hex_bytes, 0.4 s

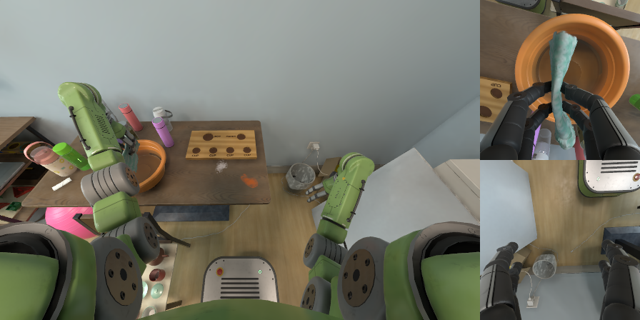R 392 696 306, 0 100 0, -100 0 1, 126, tips 18 -74 147, 18 74 147, -18 74 147, -18 -74 147. L -485 529 447, 0 100 0, -98 0 -21, 0, tips 18 2 146, 18 -13 146, -18 -8 147, -18 7 147. Base. Head 0 53. Camera 1482, 0 80 60, 100 0 0

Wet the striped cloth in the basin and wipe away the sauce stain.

7FF8047FF8008008000008008008008008008008008008008008008007BC94BBDE8037F67C0FFF800800800800800800800800800800800800800800800800800
